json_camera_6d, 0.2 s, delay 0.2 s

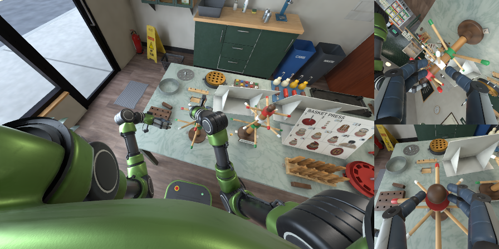R 79 -88 687, 20 -30 93, 97 22 -14, 41, tips 0 -30 146, 12 29 147, -12 28 146. L -112 -4 741, 93 24 26, -17 -33 93, 34, tips 0 26 145, 12 -25 147, -12 -25 147. Base. Camera 898, 0 -50 -86
{"right": {"position": [0.079, -0.088, 0.687], "rotation": [0.161, -0.930, -0.330, 0.967, 0.215, -0.135], "gripper": 0.041, "thumb": [0.000, -0.030, 0.146], "index": [0.012, 0.029, 0.147], "middle": [-0.012, 0.028, 0.146]}, "left": {"position": [-0.112, -0.004, 0.741], "rotation": [-0.313, 0.911, 0.270, -0.172, -0.334, 0.927], "gripper": 0.034, "thumb": [0.000, 0.026, 0.145], "index": [0.012, -0.025, 0.147], "middle": [-0.012, -0.025, 0.147]}, "base": [0.000, 0.000, 0.000]}

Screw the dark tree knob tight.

{"right": {"position": [0.082, -0.089, 0.686], "rotation": [-0.321, -0.875, -0.363, 0.872, -0.423, 0.248], "gripper": 0.042, "thumb": [0.000, -0.030, 0.146], "index": [0.012, 0.028, 0.147], "middle": [-0.012, 0.028, 0.146]}, "left": {"position": [-0.112, -0.004, 0.741], "rotation": [-0.314, 0.911, 0.269, -0.173, -0.334, 0.927], "gripper": 0.034, "thumb": [0.000, 0.026, 0.145], "index": [0.012, -0.025, 0.147], "middle": [-0.012, -0.025, 0.147]}, "base": [0.000, 0.000, 0.000]}
